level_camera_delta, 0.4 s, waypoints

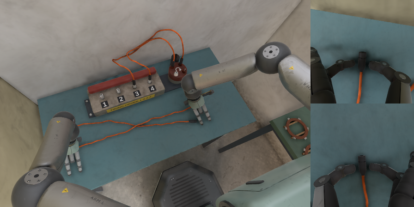R 278 925 407, 33 94 12, 37 -2 -93, 28, tips 0 -23 128, 23 103 129, 0 22 130, -23 105 127. L -366 926 148, -31 93 -18, -45 2 89, 28, tips 0 23 128, 23 -101 131, 0 -23 130, -23 -105 127. Base. Camera 927, 5 91 41, 100 -5 0

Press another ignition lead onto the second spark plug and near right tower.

R501505499501500500501t500500501i500500500m500501500r500496504 L501506500501500500487t500495499i500504503m500510497r500508507 B500500500
